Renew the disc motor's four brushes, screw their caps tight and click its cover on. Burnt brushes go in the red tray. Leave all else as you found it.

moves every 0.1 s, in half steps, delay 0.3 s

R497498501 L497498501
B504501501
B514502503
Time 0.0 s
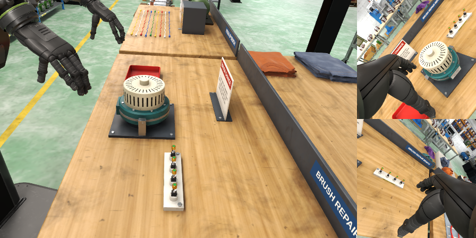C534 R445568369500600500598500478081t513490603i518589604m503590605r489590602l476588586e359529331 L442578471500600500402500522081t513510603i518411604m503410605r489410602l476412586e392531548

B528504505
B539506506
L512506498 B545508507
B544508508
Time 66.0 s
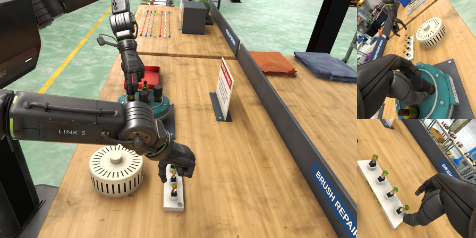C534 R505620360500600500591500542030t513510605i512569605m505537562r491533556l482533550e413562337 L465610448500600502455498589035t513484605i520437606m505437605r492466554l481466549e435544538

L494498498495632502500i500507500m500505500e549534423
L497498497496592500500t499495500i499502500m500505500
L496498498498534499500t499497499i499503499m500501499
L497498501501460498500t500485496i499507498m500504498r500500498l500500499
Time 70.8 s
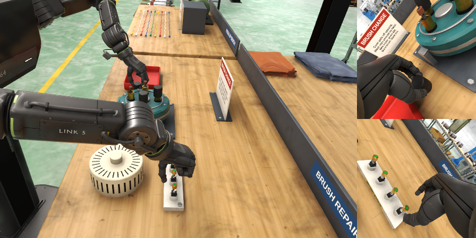C534 R505620360500600500591500542030t513510605i512569605m505537562r491533556l482533550e413562337 L465629489500600501404500527023t513478604i521443605m505443605r491464547l482465543e413560560

Lt500501500i500499500m500499500
Lt500501500i500498500m500498500e499510502
Lt500502500i500498500m500498500
Lt500507500i500494500m500493500r500500501l500500501
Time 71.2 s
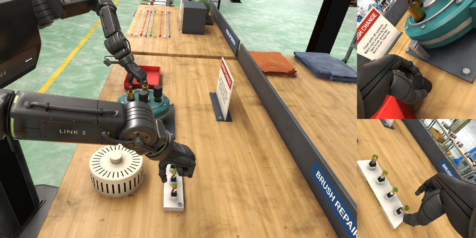C534 R505620360500600500591500542030t513510605i512569605m505537562r491533556l482533550e413562337 L465636489500600500407500536025t513480604i521441605m505442605r491464547l482465543e413563561

Li499494500r500503503l500502504
Li499496500r500502505l500501503
Lr500501503l501502504
Lr500500502l501501503
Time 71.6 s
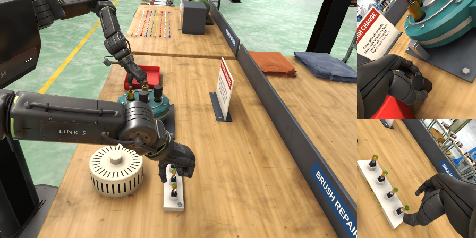C534 R505620360500600500591500542030t513510605i512569605m505537562r491533556l482533550e413562337 L465637489500600500407500536029t513481604i521439605m505440605r491464547l482465543e412565561

L498482499501510498500r500499503
L498460499501522498500
L501422498500542500500r500500503l500500502e464502519
L501386498502562501500
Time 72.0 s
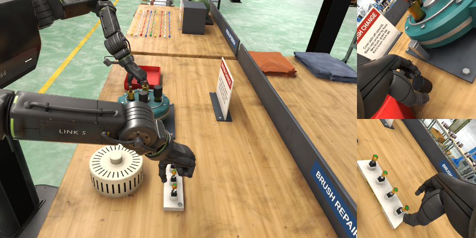C534 R505620360500600500591500542030t513510605i512569605m505537562r491533556l482533550e413562337 L465636489500600500407500535041t513487604i520434606m505434605r492466551l482467548e412565561

L507362488500582500500
L514354471500596500500
L526366448498604499500
L538382425497606501500
